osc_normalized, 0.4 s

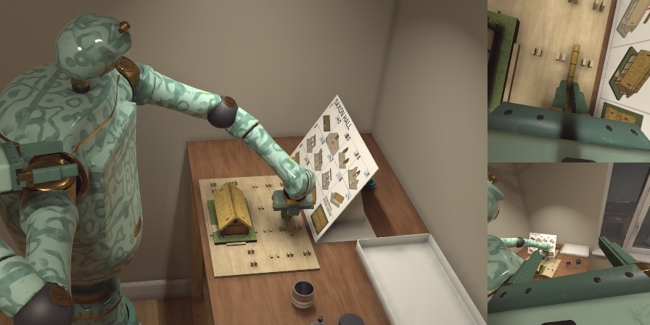R 108 -296 624, 84 53 -8, 53 -82 20, 110. L 513 356 26, -11 41 -91, 96 26 0, 11. Base. Camera 500 -1187 1276, -7 82 -57, 99 11 5

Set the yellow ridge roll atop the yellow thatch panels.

[0.000, 0.000, 0.000, 0.000, 0.000, 0.000, -1.00, -0.062, -0.024, 0.266, 0.000, 0.000, 0.000, 0.99, 0.000, 0.000, 0.000]
